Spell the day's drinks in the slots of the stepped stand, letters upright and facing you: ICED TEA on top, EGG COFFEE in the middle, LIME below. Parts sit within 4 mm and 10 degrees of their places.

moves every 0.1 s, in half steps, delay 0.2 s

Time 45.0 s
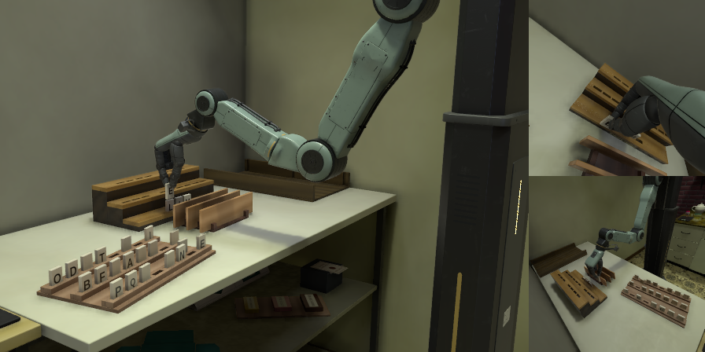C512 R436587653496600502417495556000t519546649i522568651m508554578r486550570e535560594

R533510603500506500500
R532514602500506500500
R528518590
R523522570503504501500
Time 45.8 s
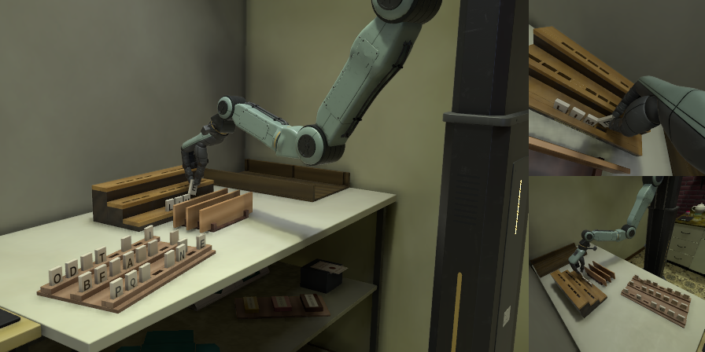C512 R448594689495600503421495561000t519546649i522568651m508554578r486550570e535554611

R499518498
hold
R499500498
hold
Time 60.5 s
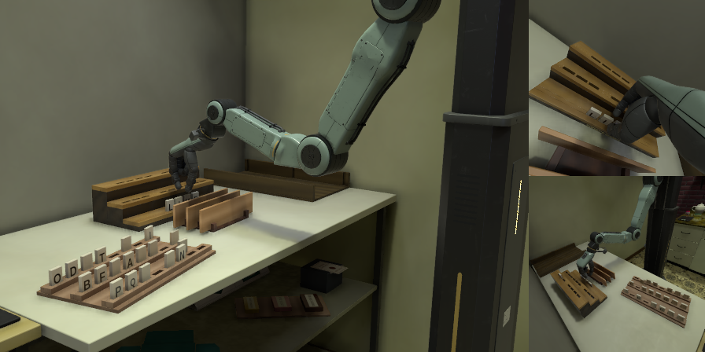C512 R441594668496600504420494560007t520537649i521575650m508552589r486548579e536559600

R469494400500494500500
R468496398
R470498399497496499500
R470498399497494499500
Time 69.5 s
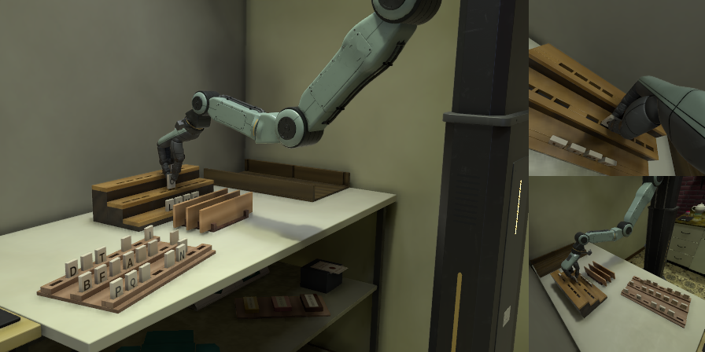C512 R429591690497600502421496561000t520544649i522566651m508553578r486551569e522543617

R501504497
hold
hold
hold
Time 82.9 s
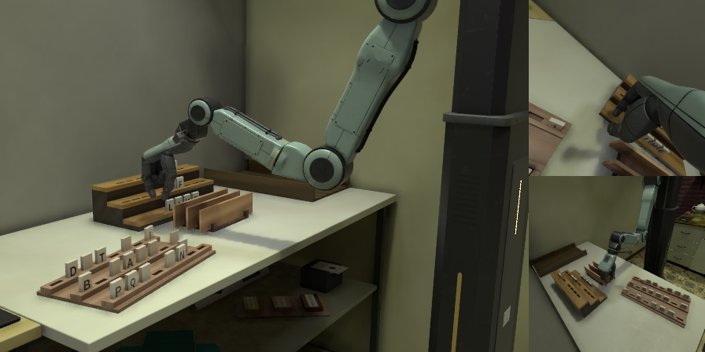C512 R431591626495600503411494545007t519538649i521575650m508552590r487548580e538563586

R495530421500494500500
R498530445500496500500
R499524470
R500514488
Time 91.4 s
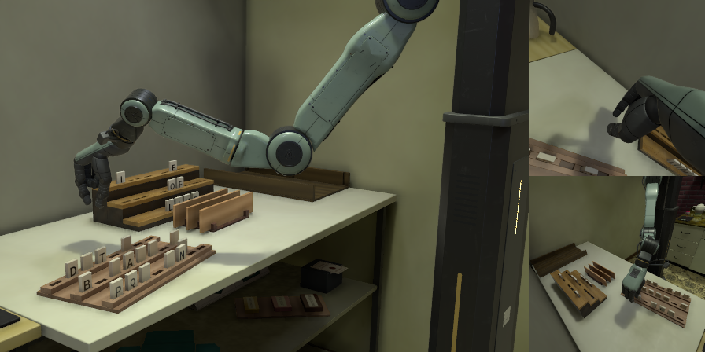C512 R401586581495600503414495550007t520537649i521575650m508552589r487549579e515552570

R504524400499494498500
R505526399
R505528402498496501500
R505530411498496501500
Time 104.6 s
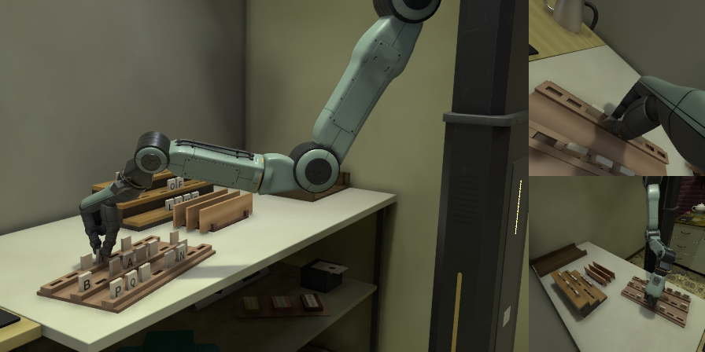C512 R411605561495600503410495544000t519542649i522564651m508552586r487548576e527559563

R503464552499502498500m500500496r500501497
R505464576
R507466591500504500500m500501497r500501498
R509468597r500501498
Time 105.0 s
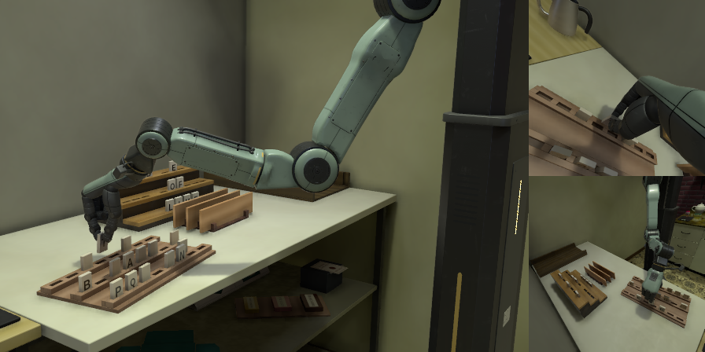C512 R412598567496600503411495544000t519544648i522567651m508552582r487549572e527559565

R508470600500504500500
R506472601500506500500
R507474603
R507474603500504500500
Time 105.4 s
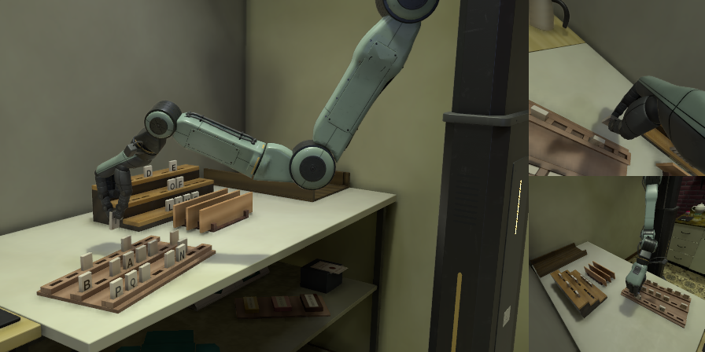C512 R413591588496600502412495547000t519544648i522567651m508553579r487550570e527559573

R507474603501506502500
R509476602
R509478602502504499500
R507478603502506499500
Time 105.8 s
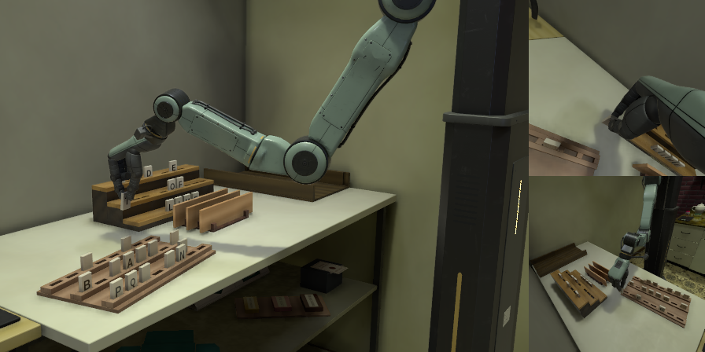C512 R415585610495600502414495550000t519544648i522567651m508553579r487550570e525558581

R507478603
R507480603500504500500
R507480603500506500500
R507480603501506502500
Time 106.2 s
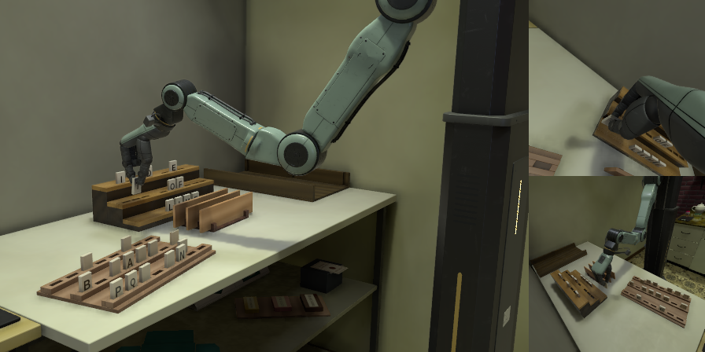C512 R417580633496600503415495552000t519544648i522567651m508553579r487550570e522554591

R507480603501504502500
R510482603502504499500
R510484603503506501500
R507484603501506502500
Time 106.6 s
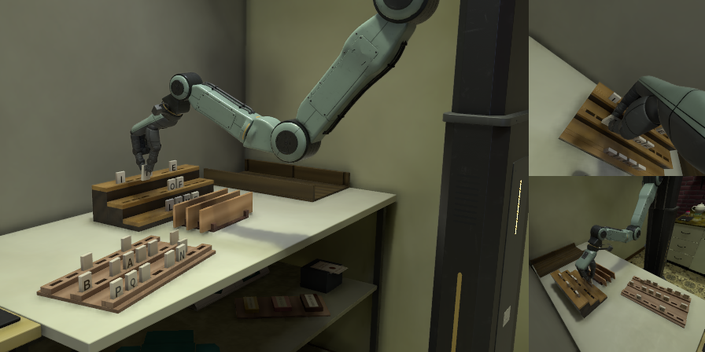C512 R418576656496600502417495555000t519544648i522567651m508553579r487550570e519549602

R508486604
R508486604501504502500
R509490602501506502500
R507494598
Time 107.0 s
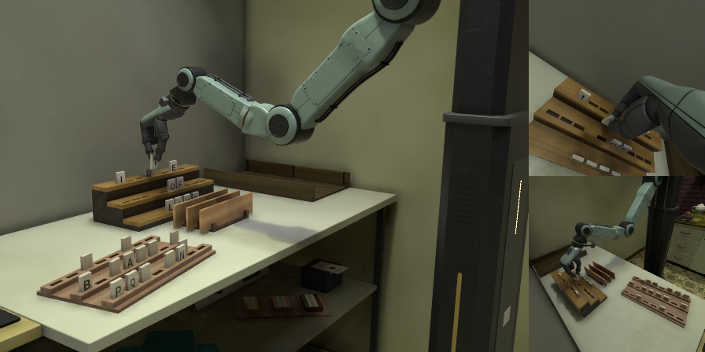C512 R420573679496600503419495558000t519544648i522567651m508553579r487550570e516540614

R508502584502504499500
R506508564
R502522534
R500534512
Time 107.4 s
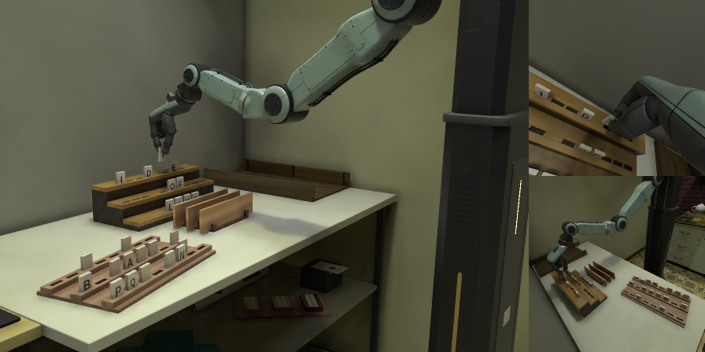C512 R422572701496600503421495561000t519544648i522567651m508553579r487550570e514529627

R500536500
R499528498501500502500
R499518498
hold
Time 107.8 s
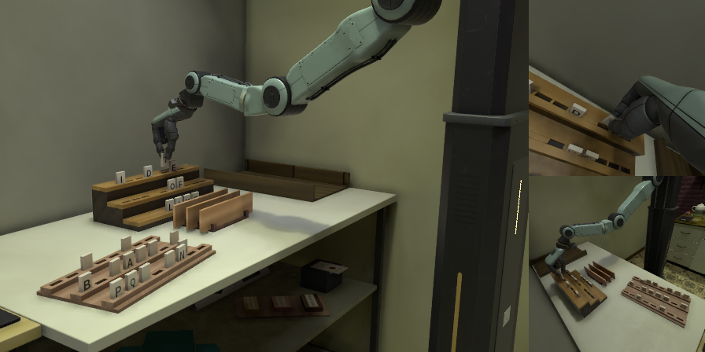C512 R422578706496600503421495561000t519544648i522567651m508553579r487550570e513526629

hold
hold
hold
hold
hold
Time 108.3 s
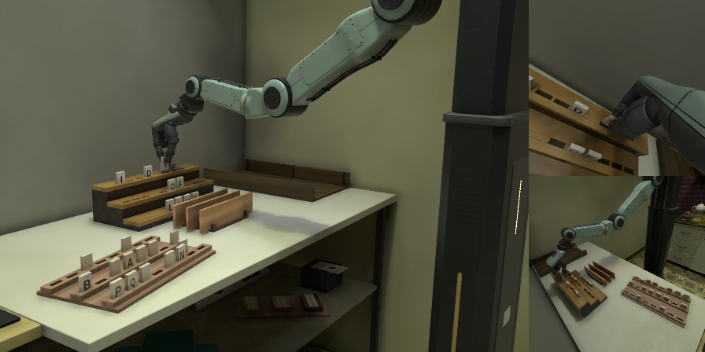C512 R422580705495600503421494561000t519544648i522567651m508553579r487550570e513526629

R497500499
Rt502505499m500500499r500501499
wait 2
R500500500500500496500
R499500503497500490500
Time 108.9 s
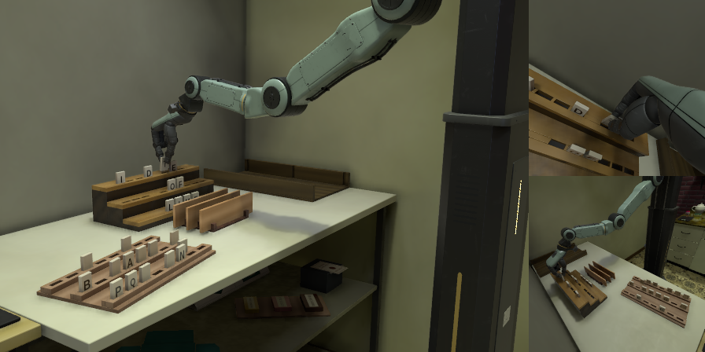C512 R422580705495600503421495561000t520544649i522567651m508553578r487551569e513526629

R497500502496500489500
R498500501497502490500
R500502500
R500504500499500498500
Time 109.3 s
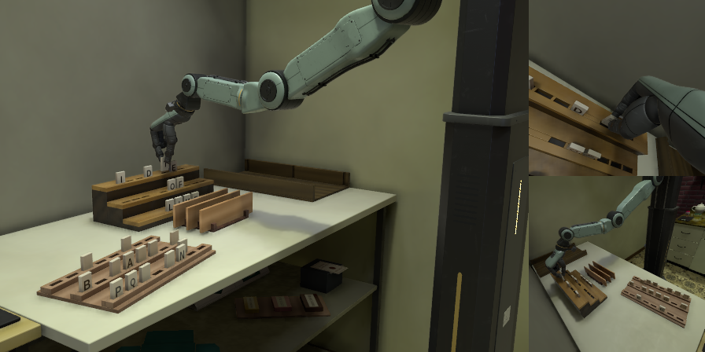C512 R422580706501600501421500561000t520544649i522567651m508553578r487551569e510521631

R500510500
R501514502
hold
R500502500
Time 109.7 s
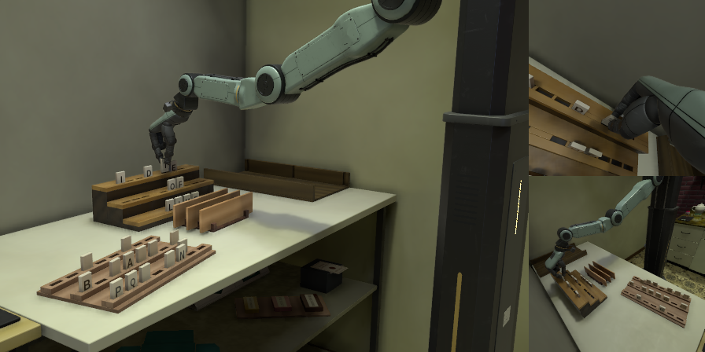C512 R422582706504600500421503562000t520544649i522567651m508553578r487551569e509518632

hold
hold
R502504499t501503499i500497499
R500508500t500501500i500499500
R500508500t500499500i500501500
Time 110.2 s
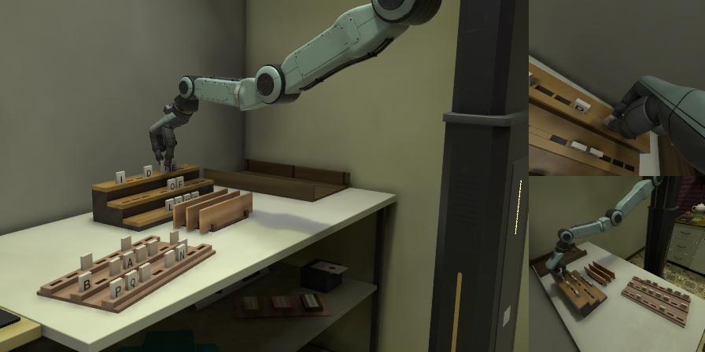C512 R422583706504600500421503562000t520544649i522567651m508553578r487551569e509518632

R500504500t500499500
R500504500t500499500i500501500
R500500500t500499500i500501500
R500486500t500495500i499506500m500500501r500500501
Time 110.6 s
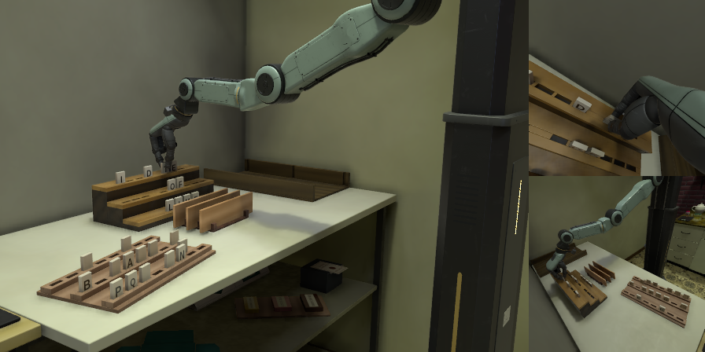C512 R422584706504600500421503562000t520542649i522568651m508553578r487551569e509518632

R501470497t500494500i499507500m500500502r500498505
R501462486t500496500m500497505r500499506
R502466471t500499500i499503500m500499508r500499507
R502476452500498500500r500499506
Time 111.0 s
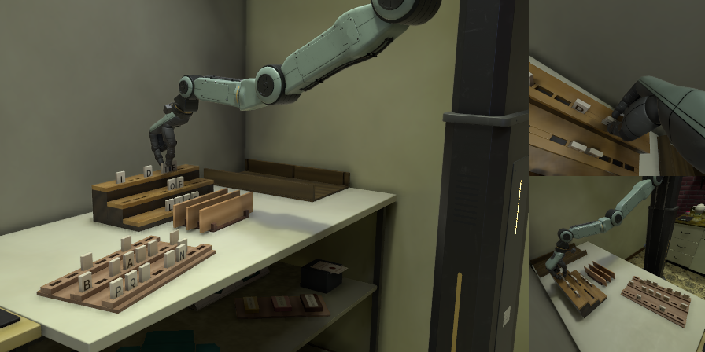C512 R422581705503600500421503562005t519538649i521572651m508553579r487551570e509519632

R502486436m500501505
R502494422500496500500r500499503
R505496406m500500503
R506500396498496501500
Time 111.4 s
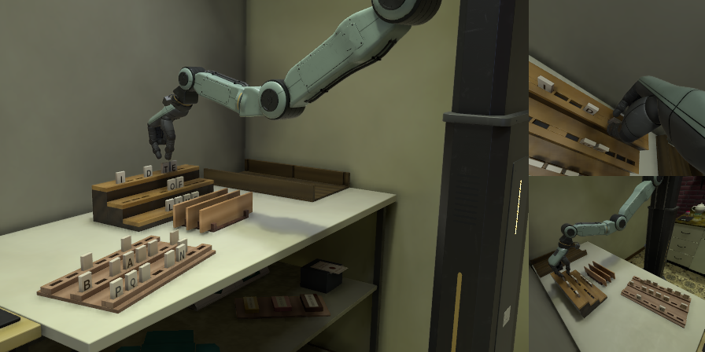C512 R422576696503600501421502561008t519537649i521575651m508552587r487549578e512529625

R505504395498496501500
R503508396498496501500
R502510394498496501500
R504512393500494500500
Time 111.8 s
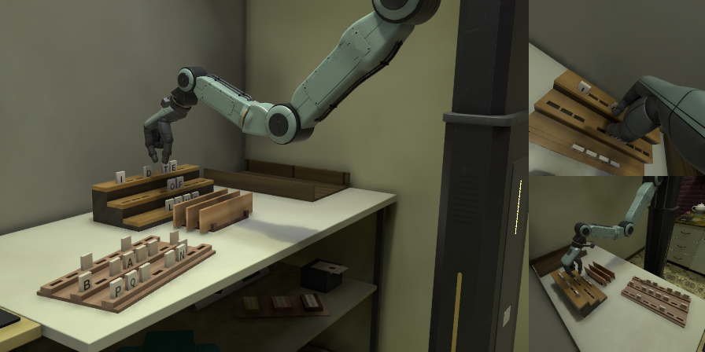C512 R424575674501600501419500559007t519537649i521575651m508552589r487548580e517543612

R505514395500494500500
R505514395498496501500
R503514396498496501500
R503516396500496500500
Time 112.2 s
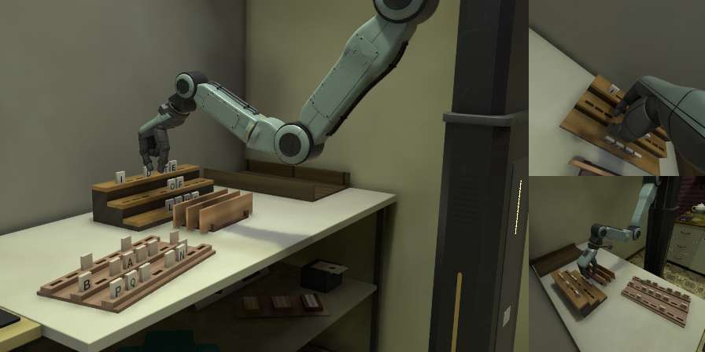C512 R425577651500600502417499556007t519537649i521575651m508552590r487548580e522552599

R505516395500496500500
R506516396498496501500
R504518397498496501500
R504518397498494501500
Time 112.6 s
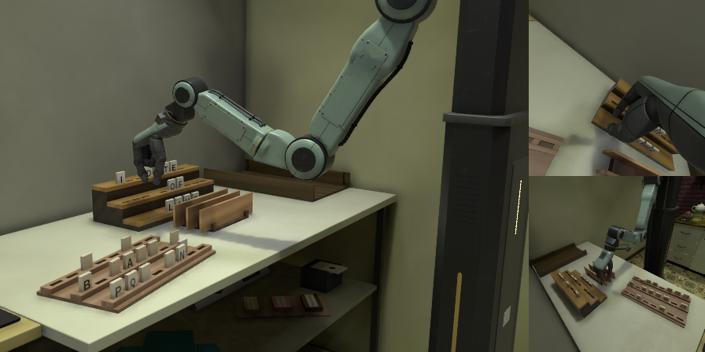C512 R426581628499600502416498554007t519537649i521575651m508552590r487548580e528558587

R504518397
R504520397500496500500
R504520397500496500500
R505522399498496501500
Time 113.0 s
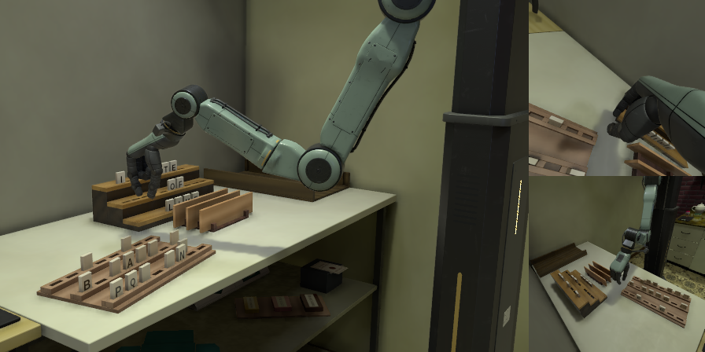C512 R427584605498600502414497551007t519537649i521575651m508552590r487548580e534562578

R505522399499496503500
R505524399499496503500
R505526399498494501500
R504530405500496500500
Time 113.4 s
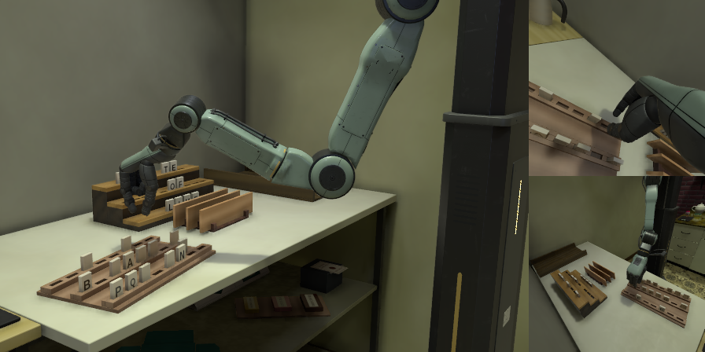C512 R428589582497600502413496549007t519537649i521575651m508552590r487548580e538564570

R505532414500496500500
R503530431
R501526455
R500518477
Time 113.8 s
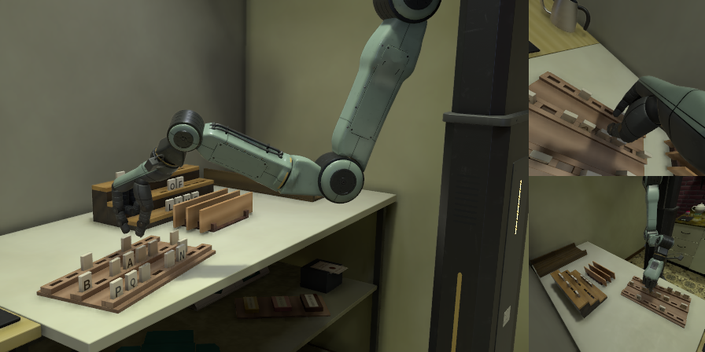C512 R429596561496600503411495546007t519537649i521575651m508552590r487548580e541565565

R502508492
hold
R500498500
hold
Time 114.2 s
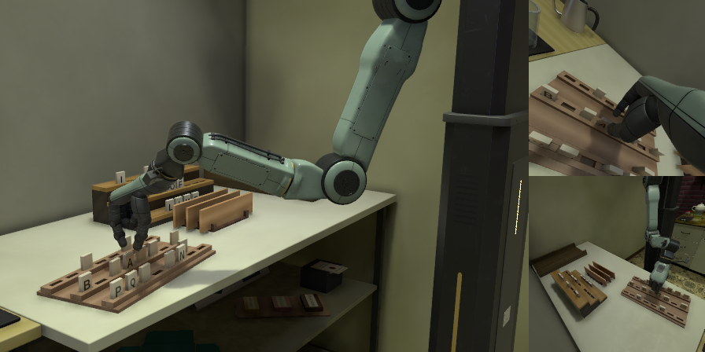C512 R429600555496600502411495546007t519537649i521575651m508552590r487548580e541565563

R497504499501498502500
R497516495
R495524491500496500500t500504500i501495500
R496526493t500506500i501493500
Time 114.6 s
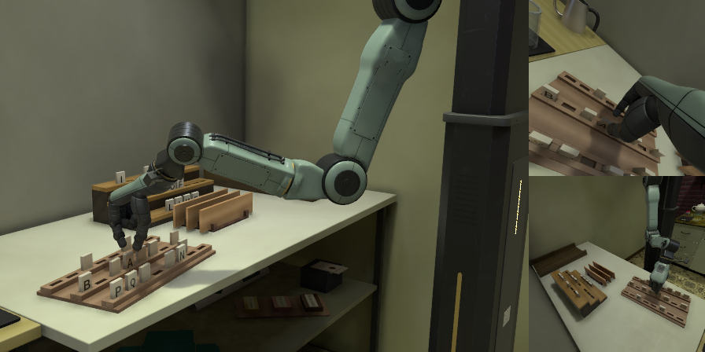C512 R429600555495600503411495545007t519537649i521575651m508552590r487548580e542565563

R498522497t500506500i501493500
R502516499t500506500i501493500
R500508500t500505500i501493500
R500504500t500502499i500496499
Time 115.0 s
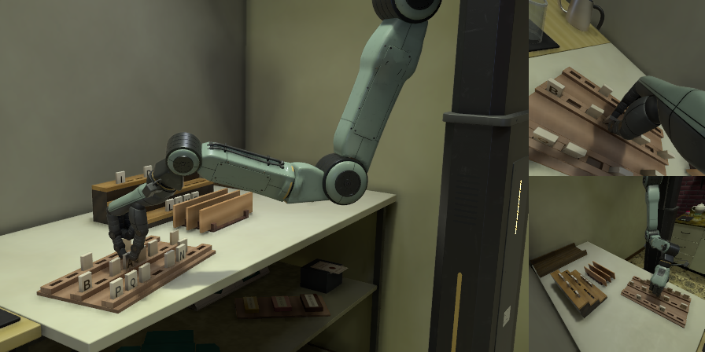C512 R428606553495600502410495543000t520543649i522568651m508552590r487548580e542565563

Rt501505498i501493497m500500498r500500498
Rt501508497i501493497m500499496r500500496
R500494500i501496498
R502482499t501509497i501497498m500500496r500500496
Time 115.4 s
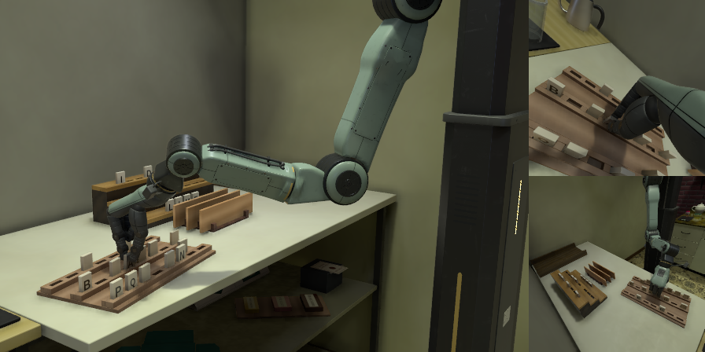C512 R428606553495600502410495543000t519542649i522564651m508552589r487548579e542565563

R500466500i501497498m500500496r500500497
R500450500i500497498m500500496r500500497
R500446504i500497498m500500496r500501497
R500454512
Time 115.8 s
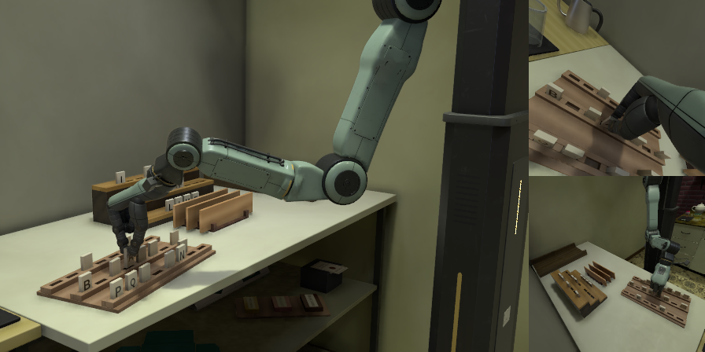C512 R428601553495600502410495543000t519542649i523563651m508551583r487548574e542565563

R501462532500502500500i501497498m500501497r500501497
R501464560
R503466584500502500500
R503470598500504500500t502509498i500497498m500501499r500501499
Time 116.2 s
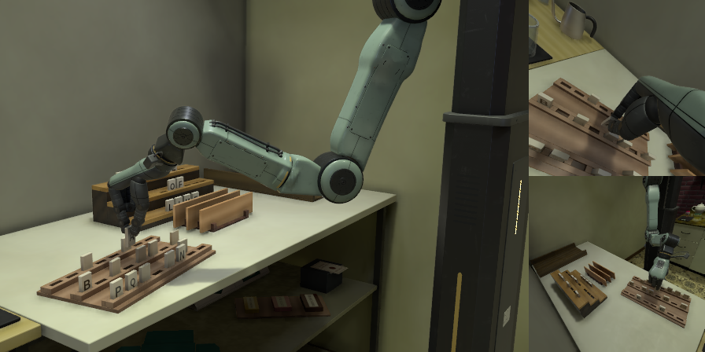C512 R428591558495600502410494544000t519541649i522563651m508552579r487550571e540565563

R503472603
R501472604500504500500
R502474606502504499500
R502474606502504499500
